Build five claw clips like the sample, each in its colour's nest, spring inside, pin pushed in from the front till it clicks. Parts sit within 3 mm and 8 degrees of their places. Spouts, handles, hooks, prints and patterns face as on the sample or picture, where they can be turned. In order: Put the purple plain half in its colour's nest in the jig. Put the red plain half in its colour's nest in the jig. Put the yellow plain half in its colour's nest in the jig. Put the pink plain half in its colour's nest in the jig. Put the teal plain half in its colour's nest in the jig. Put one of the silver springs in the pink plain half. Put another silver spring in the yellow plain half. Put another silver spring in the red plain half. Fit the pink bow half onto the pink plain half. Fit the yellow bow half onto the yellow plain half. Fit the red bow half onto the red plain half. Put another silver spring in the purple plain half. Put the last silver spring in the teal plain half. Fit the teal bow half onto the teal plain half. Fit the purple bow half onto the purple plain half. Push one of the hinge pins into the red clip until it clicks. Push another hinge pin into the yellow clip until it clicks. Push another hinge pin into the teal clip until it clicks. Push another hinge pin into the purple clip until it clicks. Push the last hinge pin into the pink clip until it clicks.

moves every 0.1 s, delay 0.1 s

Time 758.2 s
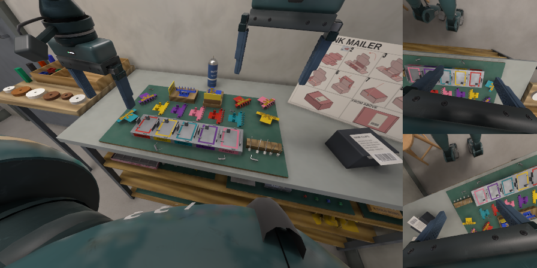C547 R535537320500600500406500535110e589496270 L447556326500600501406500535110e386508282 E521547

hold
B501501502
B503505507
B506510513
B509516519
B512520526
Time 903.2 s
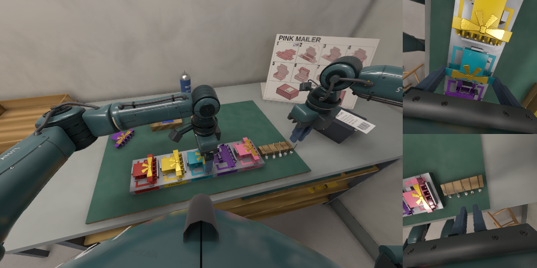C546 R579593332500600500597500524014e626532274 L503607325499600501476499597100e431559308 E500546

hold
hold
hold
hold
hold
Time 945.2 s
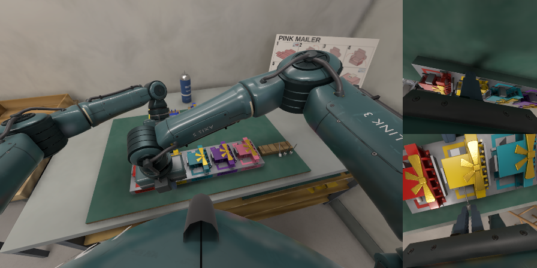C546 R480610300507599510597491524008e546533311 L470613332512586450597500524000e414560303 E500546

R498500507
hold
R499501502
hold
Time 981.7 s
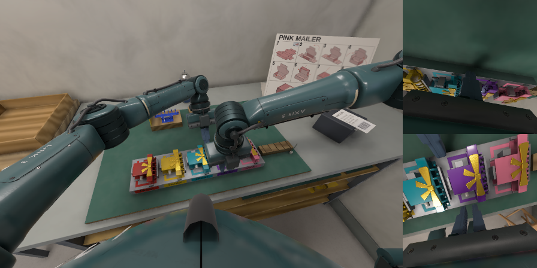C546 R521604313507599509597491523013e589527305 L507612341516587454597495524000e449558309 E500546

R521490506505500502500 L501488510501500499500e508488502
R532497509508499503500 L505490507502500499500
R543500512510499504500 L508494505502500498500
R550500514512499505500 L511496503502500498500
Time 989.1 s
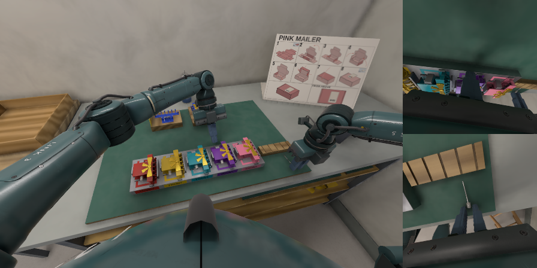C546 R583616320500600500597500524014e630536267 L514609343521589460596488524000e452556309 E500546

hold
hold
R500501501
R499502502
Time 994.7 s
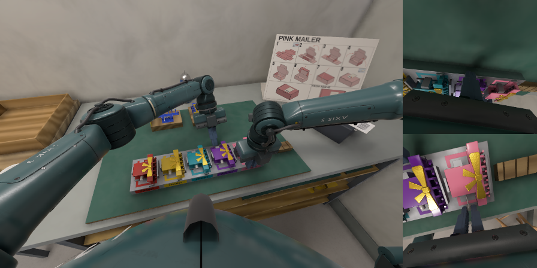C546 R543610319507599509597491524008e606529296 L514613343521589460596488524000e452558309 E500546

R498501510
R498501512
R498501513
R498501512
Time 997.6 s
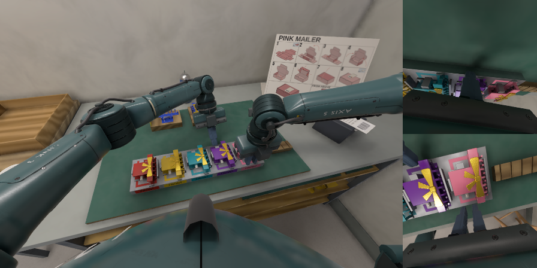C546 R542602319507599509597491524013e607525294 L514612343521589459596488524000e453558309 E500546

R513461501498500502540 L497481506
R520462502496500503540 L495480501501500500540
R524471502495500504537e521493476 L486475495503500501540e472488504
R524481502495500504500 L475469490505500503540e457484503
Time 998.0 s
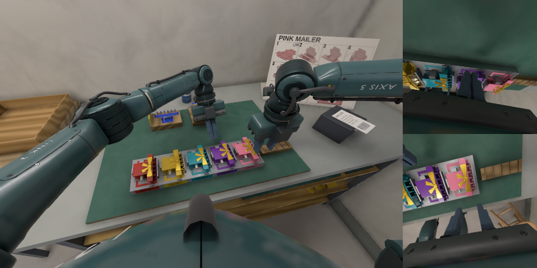C546 R550587319503600504597497525041e615521285 L510603344520590461597488523013e447553310 E500546

R518491501 L461467485506499504540
R511497502498500501500 L451466481508499504538
R505500501 L444466479509500505500
R502501500 L442468478509500506500
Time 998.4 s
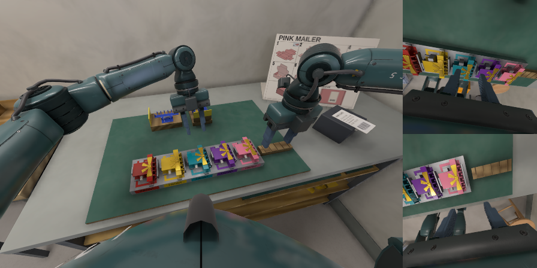C546 R556584320500600500597500525060e619522281 L491588336515595473597492523049e422546308 E500546

L443476478510499506500e444484478
L443486478510499506500e446486473
L442494478509500505500
L443499479509500505500
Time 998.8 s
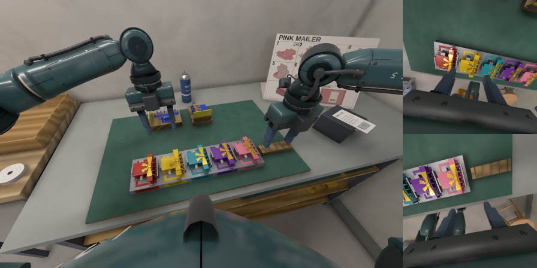C546 R556584320500600500597500525060e619522281 L466580326507599488597496523060e398541296 E500546

L449503481508499505500
L456505484507499505500
L469509489505500504500
L482512493
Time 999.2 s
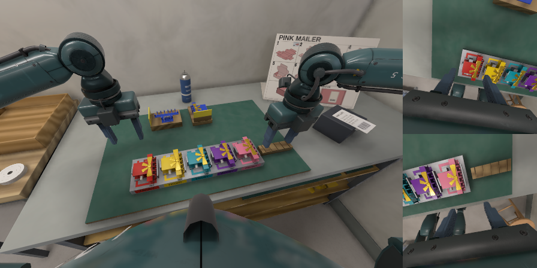C546 R556584320500600500597500525060e619522281 L448582319501600499597499524060e384542282 E500546

L492508497501500501500
L497503499
hold
hold
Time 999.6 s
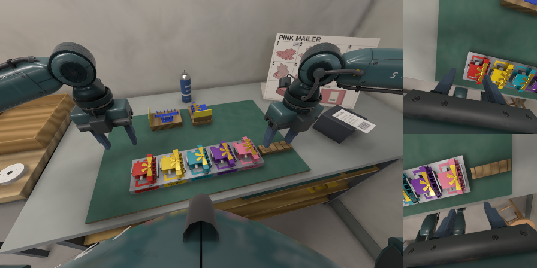C546 R556584320500600500597500525060e619521281 L445584318500600500597500524060e382542279 E500546

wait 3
R499500499
hold
R500500500
hold
hold
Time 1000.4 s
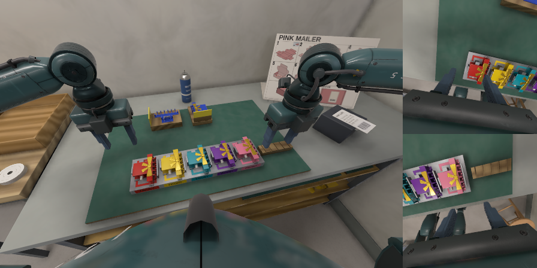C546 R556584320500600500597500525060e619521281 L445584318500600500597500524060e382542279 E500546

hold
hold
hold
hold
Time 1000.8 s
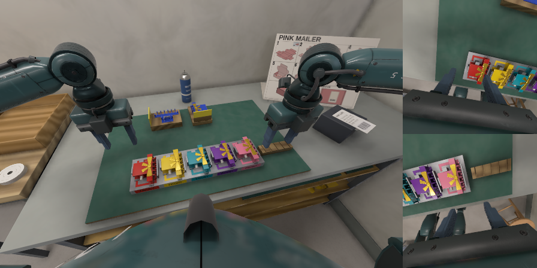C546 R556584320500600500597500525060e619521281 L445584318500600500597500524060e382542279 E500546

hold
hold
hold
hold
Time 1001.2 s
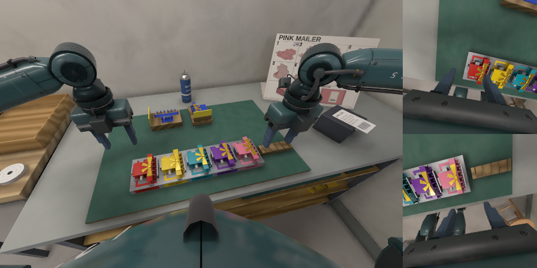C546 R556584320500600500597500525060e619521281 L445584318500600500597500524060e382542279 E500546

done
